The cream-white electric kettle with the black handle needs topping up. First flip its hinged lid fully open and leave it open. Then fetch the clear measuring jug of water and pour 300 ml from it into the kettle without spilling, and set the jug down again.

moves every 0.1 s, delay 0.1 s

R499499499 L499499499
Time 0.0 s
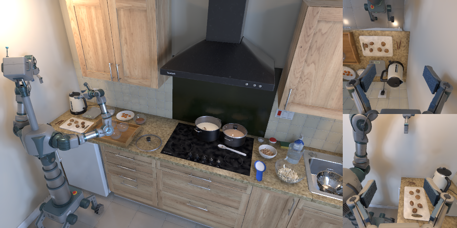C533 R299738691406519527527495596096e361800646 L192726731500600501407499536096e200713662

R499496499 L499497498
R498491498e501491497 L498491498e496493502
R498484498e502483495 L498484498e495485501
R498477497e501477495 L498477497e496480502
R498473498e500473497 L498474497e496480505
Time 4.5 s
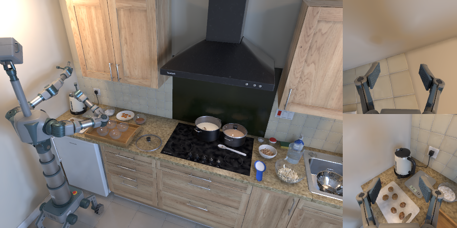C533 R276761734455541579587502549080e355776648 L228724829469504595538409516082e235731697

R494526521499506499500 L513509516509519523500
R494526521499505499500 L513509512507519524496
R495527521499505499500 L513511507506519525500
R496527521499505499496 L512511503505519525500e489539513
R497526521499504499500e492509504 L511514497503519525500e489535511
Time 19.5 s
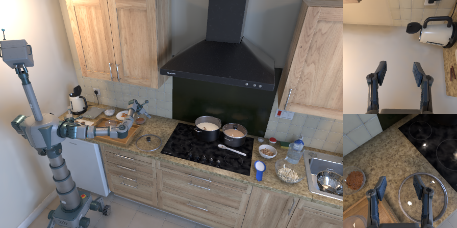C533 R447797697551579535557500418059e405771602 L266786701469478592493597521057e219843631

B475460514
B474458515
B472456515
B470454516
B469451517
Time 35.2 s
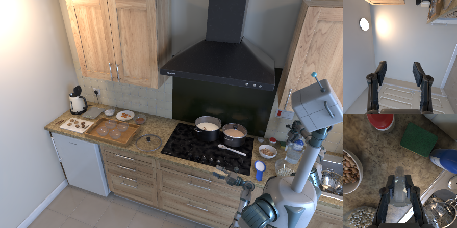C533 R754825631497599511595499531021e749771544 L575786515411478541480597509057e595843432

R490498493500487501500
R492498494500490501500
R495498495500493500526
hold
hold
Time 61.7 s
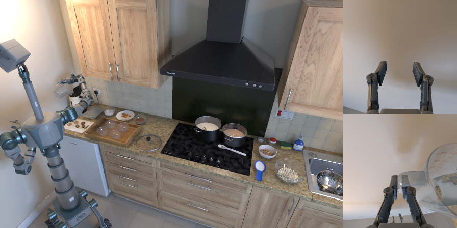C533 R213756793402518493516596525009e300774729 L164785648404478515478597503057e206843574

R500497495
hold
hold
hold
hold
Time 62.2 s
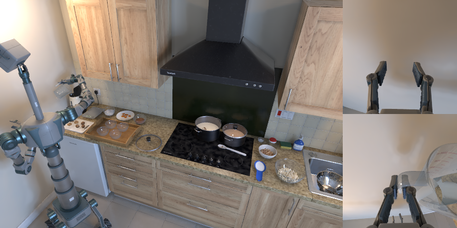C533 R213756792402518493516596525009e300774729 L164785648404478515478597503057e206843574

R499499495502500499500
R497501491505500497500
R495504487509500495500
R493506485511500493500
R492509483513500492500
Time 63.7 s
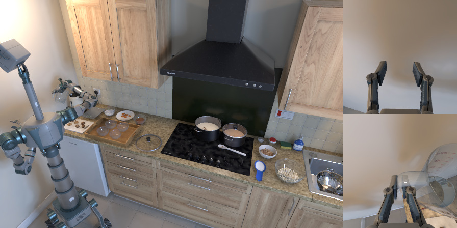C533 R201775772416553516545550574009e311775727 L164785648404478515478597503057e206843574

R494518484516498490500
R495518484516498491500
R495518484516498491500
R495523484516498491500
R494529485515498491500
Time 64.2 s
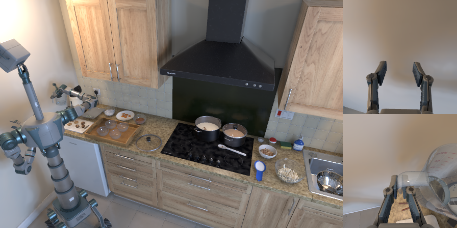C533 R197788764427560532549514586009e310777726 L164785648404478515478597503057e206843574

R495538488512499493500
R497545491508499495500
R499546495504499498500e502514496
R500547497502500499500e501513496
R501544498
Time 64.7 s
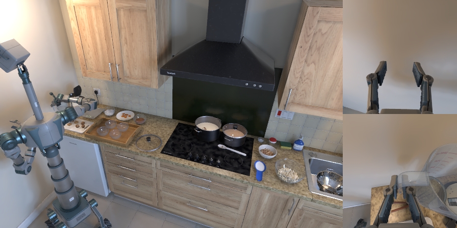C533 R195811760431561540547496588009e310785725 L164785648404478515478597503057e206843574

R501539498
R501529498
R501521498
R501514498
R501510498
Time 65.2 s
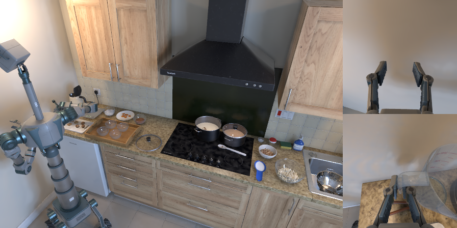C533 R195828760432561540548496588009e310790723 L164785648404478515478597503057e206843574

R500504498
hold
hold
hold
hold
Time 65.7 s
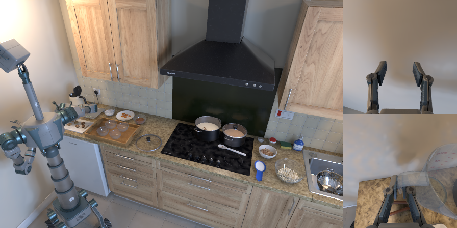C533 R195832760432561540548495588009e310792722 L164785648404478515478597503057e206843574

R500498498500500500528
hold
hold
hold
hold
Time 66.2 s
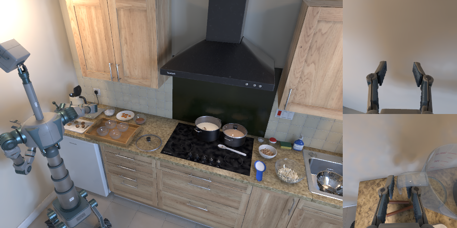C533 R195832760432562540548495588034e309792722 L164785648404478515478597503057e206843574

hold
R501498498
R505494496
R510489493
R516483490
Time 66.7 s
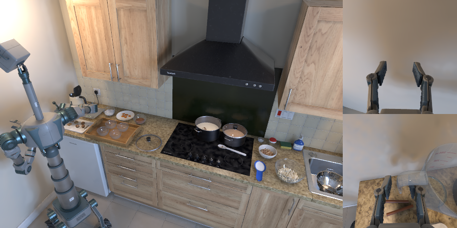C533 R196831759432562540548495588037e310791722 L164785648404478515478597503057e206843574

R520479487501500500507
R524472485
R525467484500500500514
R525464484
R524464484499500500519
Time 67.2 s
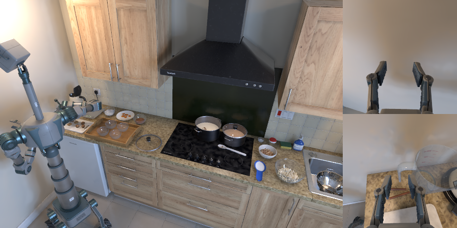C533 R208817752432561541548495588038e325780721 L164785648404478515478597503057e206843574

R522466486
R518472488
R513479491
R508485494
R504492497
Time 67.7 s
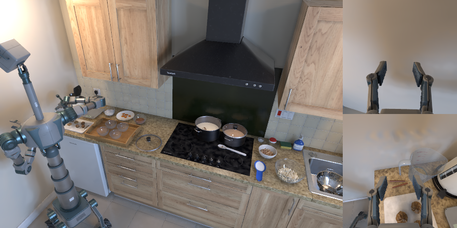C533 R217804747432561541548495588056e333771719 L164785648404478515478597503057e206843574

R501496498500500500503
hold
hold
hold
hold
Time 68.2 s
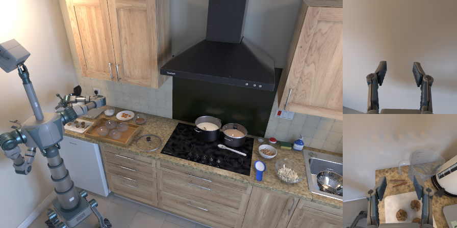C533 R218802746432561541548495588059e334770719 L164785648404478515478597503057e206843574

hold
hold
R500499499
hold
R500498499
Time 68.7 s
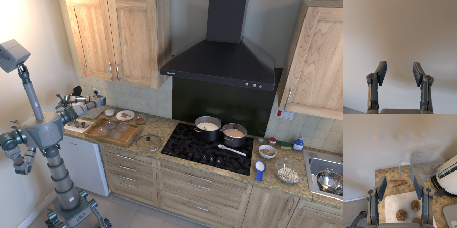C533 R218802747432561541548495588059e334770719 L164785648404478515478597503057e206843574

hold
hold
hold
hold
hold
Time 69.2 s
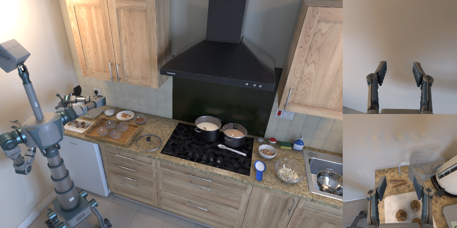C533 R218802747432561541548495588059e334770719 L164785648404478515478597503057e206843574

hold
hold
hold
hold
hold
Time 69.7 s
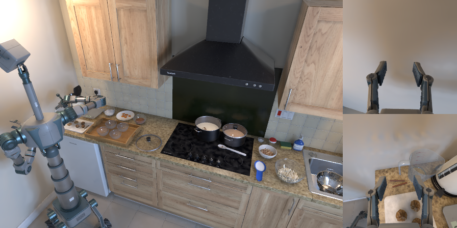C533 R218802747432561541548495588059e334770719 L164785648404478515478597503057e206843574

hold
hold
hold
hold
hold
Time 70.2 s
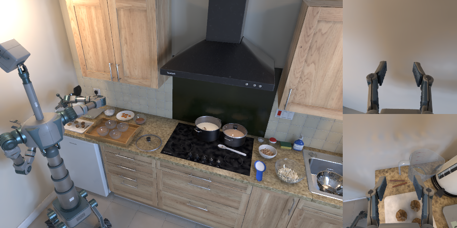C533 R218802747432561541548495588059e334770719 L164785648404478515478597503057e206843574

done
